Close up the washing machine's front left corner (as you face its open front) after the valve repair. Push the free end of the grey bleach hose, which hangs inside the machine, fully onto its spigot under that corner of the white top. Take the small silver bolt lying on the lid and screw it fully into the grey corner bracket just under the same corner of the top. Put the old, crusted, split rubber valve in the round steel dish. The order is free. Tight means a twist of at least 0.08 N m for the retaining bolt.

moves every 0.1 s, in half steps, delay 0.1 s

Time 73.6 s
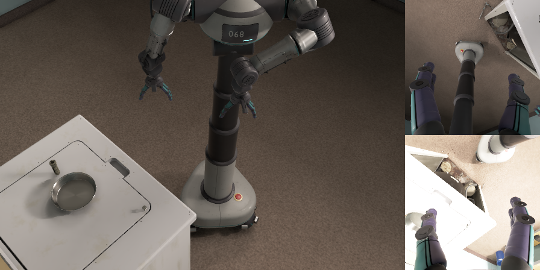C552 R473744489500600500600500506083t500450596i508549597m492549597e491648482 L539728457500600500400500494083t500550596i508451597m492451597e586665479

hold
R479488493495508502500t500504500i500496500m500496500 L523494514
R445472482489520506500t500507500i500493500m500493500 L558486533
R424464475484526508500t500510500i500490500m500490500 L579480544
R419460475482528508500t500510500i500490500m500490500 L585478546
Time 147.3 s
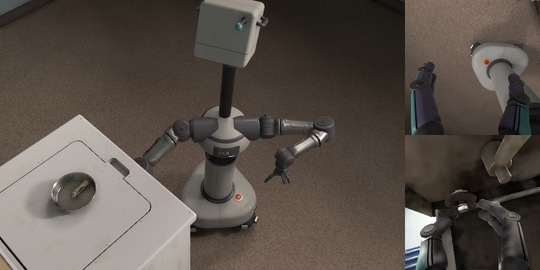C552 R483826414534425443430520431019t500482597i508513597m492512597e449854491 L595869487500600500400500494083t500550596i508451597m492451597e640822520

R525498497t500505499
R519498480t500501500
R498500478t500499501e517506485
R478500485
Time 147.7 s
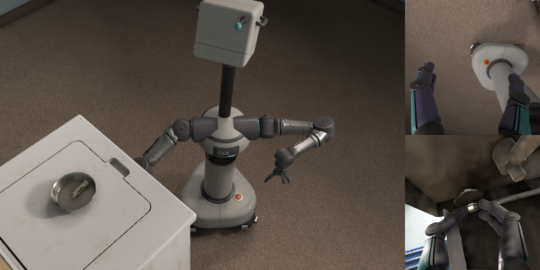C552 R487826413534425443430520431013t500488596i508513597m492512597e452855488 L595869486500600500400500494083t500550596i508451597m492451597e640822520

R472498504
R476496521
R494496526t500509498
R517496518t500511497
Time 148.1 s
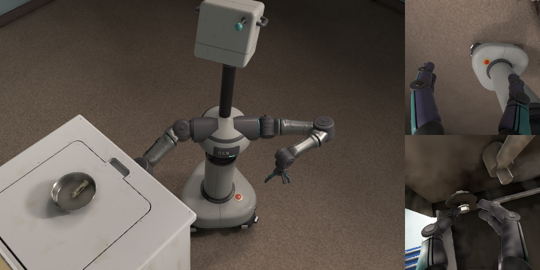C552 R483826414534425443430520431020t500481598i508513597m492512597e449855491 L595869487500600500400500494083t500550596i508451597m492451597e640822520

R525498497
R519500480t500501500
R511500483t500498500
Rt500498501
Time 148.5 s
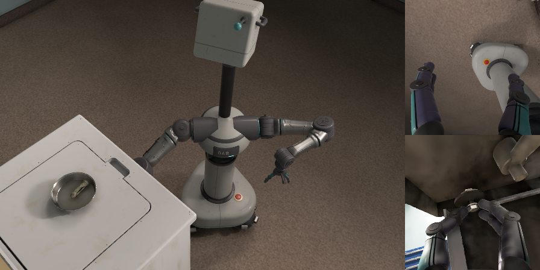C552 R488826413534425443430521431012t500489596i508513597m492512597e452855488 L595869486500600500400500494083t500550596i508451597m492451597e640822520

hold
hold
R490500494
R482502492
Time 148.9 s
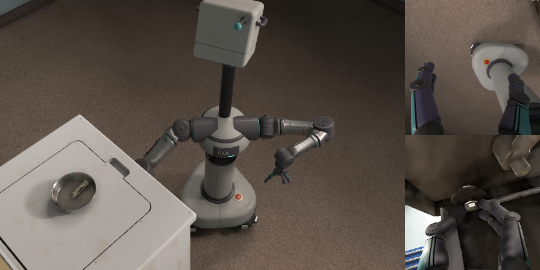C552 R487826412534425443430521431014t500487596i508513597m492512597e452855488 L595869487500600500400500494083t500550596i508451597m492451597e640822520

R473502513
R471500529t500503499
R501496513t500506498
R538498486
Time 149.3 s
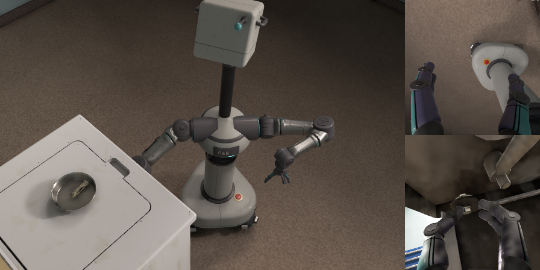C552 R484826415534425443430521431015t500486596i508513597m492512597e449855491 L595869487500600500400500494083t500550596i508451597m492451597e640822520

R524498478t500501499
R488498486e507502494
R469500511t500499500e484502517
R471500529t500501500
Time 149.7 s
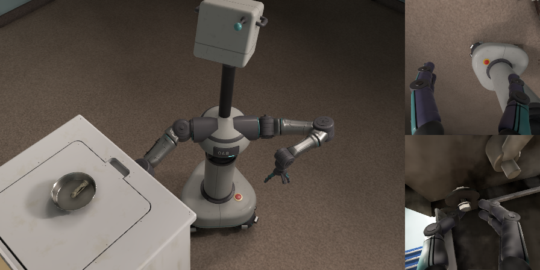C552 R485827413535426443430521431019t500482597i508513597m492512597e451855489 L596869486500600500400500494083t500550596i508451597m492451597e640822520

R500496515t500505499
R536498487t500505499
R522498479t500502500
R488498486
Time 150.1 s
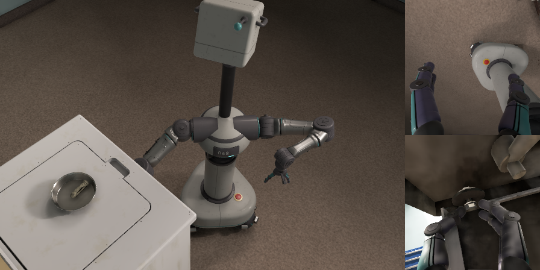C552 R487826412534425443430521431014t500487596i508513597m492512597e452855488 L595869486500600500400500494083t500550596i508451597m492451597e640822520

R471500512
R471500529
R501496513
R536498487t500504499
